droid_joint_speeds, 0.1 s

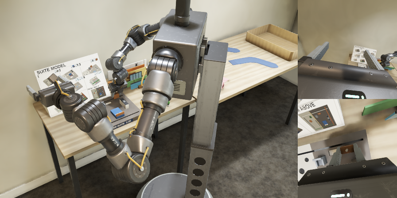R joints 60 25 -101 91 -74 -50 20, 482 -250 874, 29 -27 -92, -67 -74 0, 37. L joints 2 56 50 125 -65 12 -99, 466 442 1406, 83 -56 -7, -56 -82 -6, 110. Torso joints 933. Base. Camera -134 1226 2022, 21 -77 -60, -97 -26 1

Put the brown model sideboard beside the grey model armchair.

[0.02, -0.31, 0.04, -0.43, 0.07, 0.10, -0.16, 0.76, 0.00, 0.00, 0.00, 0.01, 0.00, 0.00, 0.00, 0.00, 0.000, 0.000, 0.000, 0.00]
